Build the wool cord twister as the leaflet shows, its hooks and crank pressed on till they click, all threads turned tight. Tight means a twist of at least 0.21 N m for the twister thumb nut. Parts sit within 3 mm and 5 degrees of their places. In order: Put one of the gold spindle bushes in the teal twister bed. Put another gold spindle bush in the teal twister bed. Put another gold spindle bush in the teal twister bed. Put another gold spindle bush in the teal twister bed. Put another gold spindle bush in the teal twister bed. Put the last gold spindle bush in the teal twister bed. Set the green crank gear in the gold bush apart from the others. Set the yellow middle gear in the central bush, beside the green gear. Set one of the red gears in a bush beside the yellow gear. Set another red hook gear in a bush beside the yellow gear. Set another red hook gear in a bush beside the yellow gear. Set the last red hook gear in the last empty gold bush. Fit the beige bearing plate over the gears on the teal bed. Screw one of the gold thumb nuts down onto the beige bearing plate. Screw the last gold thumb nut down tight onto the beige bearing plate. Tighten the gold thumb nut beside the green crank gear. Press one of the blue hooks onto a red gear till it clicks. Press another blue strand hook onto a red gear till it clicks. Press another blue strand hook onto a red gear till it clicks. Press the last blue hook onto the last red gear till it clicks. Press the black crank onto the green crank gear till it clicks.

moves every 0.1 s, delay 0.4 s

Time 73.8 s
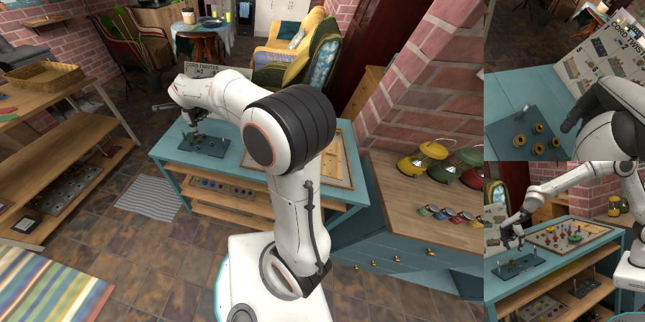C550 R456623409500600502479498598024t521535676i521598678m509562605r486557594l470555585e523530294 E494551

R554499504500503500500
R554499504500503499500
R554499504500504499500
R553500504500504499500
R553499505500503499500
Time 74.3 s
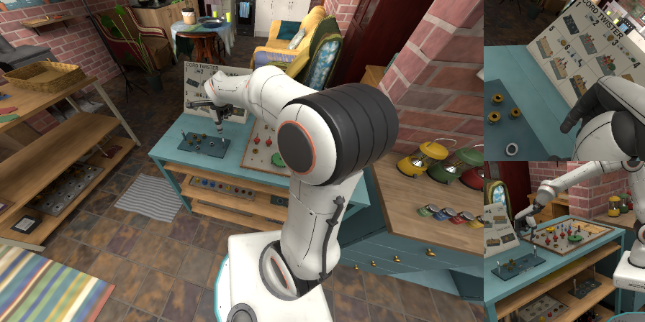C550 R485623412500600502484498599024t521535676i521598678m509562605r486557594l470555585e533527288 E494551

R554499505501503499500
R554499504501504500500
R552500504500504500500
R552500504500503499500
R553500504500503499500
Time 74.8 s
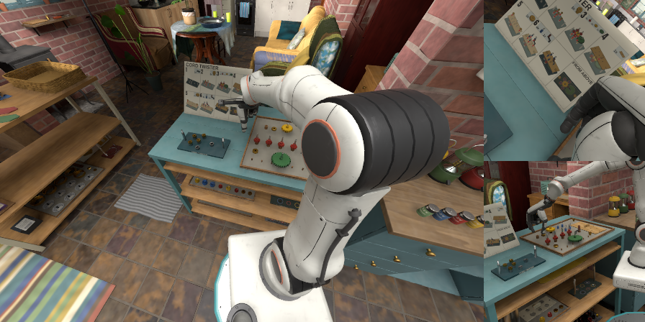C550 R512623415500600502489498599024t521535676i521598678m509562605r486557594l470555585e538526284 E494551

R554499504500504499500
R553499504501504499500
R552499504501503499500
R554500504500503499500
R554500504500504499500
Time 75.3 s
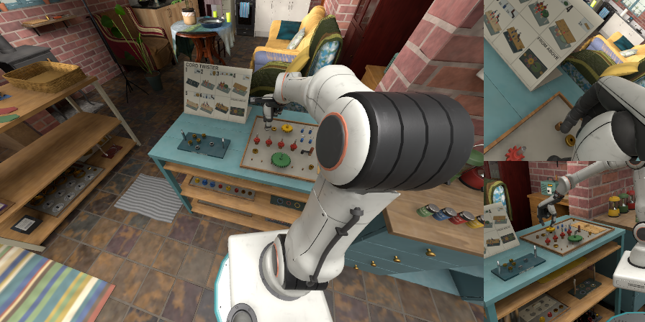C550 R541624417499600503496497600024t521535676i521598678m509562605r486557594l470555585e542526286 E494551

R553499505501504499500
R552499504501503499500
R553500504500503499500
R553500504500504500500
R552500504501504499500
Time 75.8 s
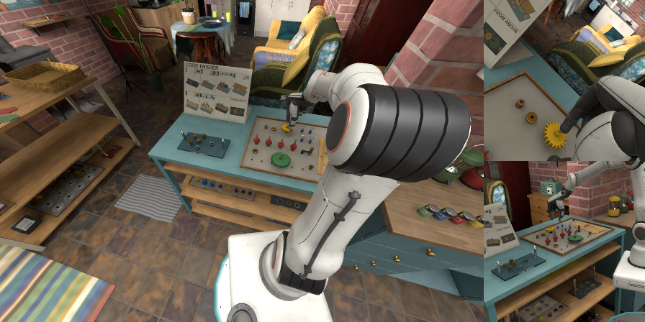C550 R570624420500600503502497600024t521535676i521598678m509562605r486557594l470555585e548528291 E494551

R553499504501503499500
R552499504501503499500
R552499504501503499500
R552499504501503499500
R550501504501503499500
